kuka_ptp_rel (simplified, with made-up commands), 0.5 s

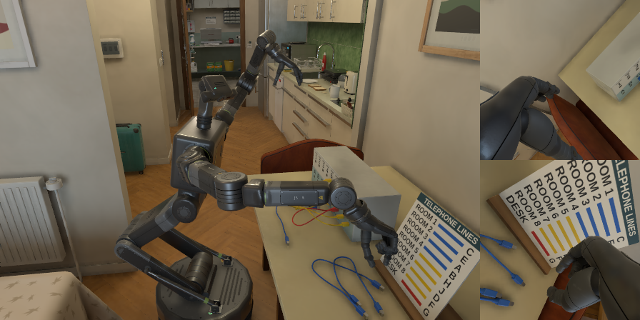R joints 115 55 -103 53 90 -54 -29, 672 -544 940, 10 -41 -90, 94 34 -5, 13, tips 15 27 124, 16 67 125, 6 43 74, -10 40 66, -22 39 59. L joints 155 52 -83 87 101 -112 38, 399 298 1266, 0 0 -100, -100 0 0, 96, tips 15 12 123, 21 -106 124, 4 -106 125, -13 -107 122, -28 -104 102. Torso joints 178. Base. Camera 408 -1289 1557, -14 90 -40, 99 15 -2

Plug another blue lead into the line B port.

R: PTP_REL {A1 -6.00, A2 -0.20, A3 -2.71, A4 -2.43, A5 -0.12, A6 9.41, A7 4.85}
R: GRIP(13.2)
L: PTP_REL {A1 0.12, A2 -0.03, A3 0.05, A4 -0.03, A5 0.03, A6 -0.10, A7 0.02}
